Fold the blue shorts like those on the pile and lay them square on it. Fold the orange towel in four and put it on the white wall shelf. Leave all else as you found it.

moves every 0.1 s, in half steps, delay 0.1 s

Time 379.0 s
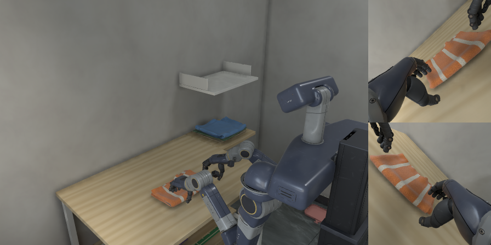C523 R533710585477597512415474545065t515507625i521587625m504587625r488587622l473588610e628715556 L497710545485597521555526421065t515493624i521413625m504413625r487413621l472411609e550720467

R495502511495502489500 L485502503490502492500
R491508515493502486500 L477508505486504490500
R489512517491502482500 L474512508483504489500
R490518514490504481500 L477518508481504489500
R490522514490504481500 L481522508481506489500
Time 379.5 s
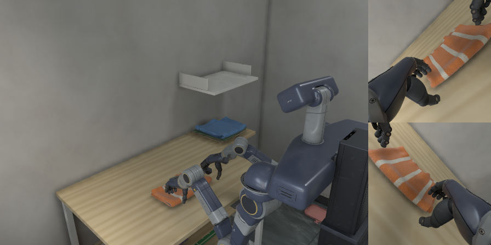C523 R532713589492600505413490549065t515507625i521587625m504587625r488587622l473588610e622710565 L491713547495600508554509417065t515493624i521413625m504413625r487413621l472411609e543716476

R490530511491502482500 L484530508483504489500
R489536509490502485500e486484519 L489538509486502490500
R493544507492500488500 L494544509488500493500
R494544506496500491500 L494542506492500496500
R498528501 L499528503495500496500
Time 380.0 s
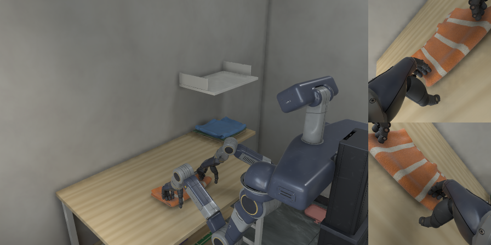C523 R529724591505600497413506550064t515507625i521586625m504586625r488587622l473588610e618706568 L488723549503600495553494415065t515493624i521413625m504413625r487413621l472411609e539714479

hold
Li499499500
Rm500501501 Lr501499500
hold
R506506494m500502501 L506508494
R511506491i500502501r500500499 L510508489
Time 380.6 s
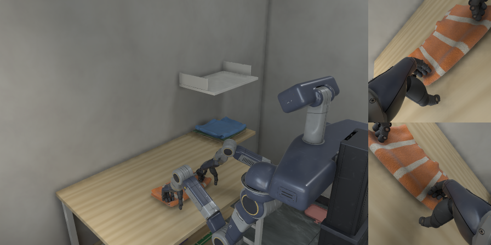C523 R529724591505600498413505550064t515507625i521586625m504586625r488587622l473588610e618707568 L488724549503600495553494415065t515493624i521414625m504414625r488413621l472411609e540714479

R513506487 L513508484i500499500
R517506482 L517508482
R518506481 L518508481
R518506481i501497500 L520508480i500502500
R515506483i501496500m500498501 L518508483m500503500
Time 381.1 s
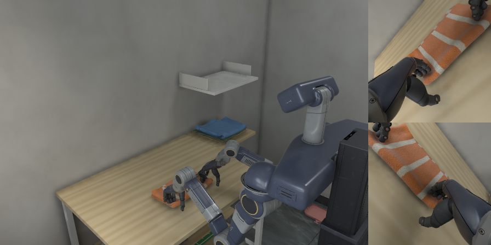C523 R532724588504600498414505550068t515507625i521590626m504589625r488587621l473588610e621709565 L491724546503600496553495415068t515493624i521411625m504411625r488412621l472411609e542716476

R515506486m500497501 L515508486i500503500r500501501
Ri500496499m500497500 Li500504501m500504501
R506506494i500496500m500497500
Ri500496500 Li500504501
Rm500498500r500500501 L504508495
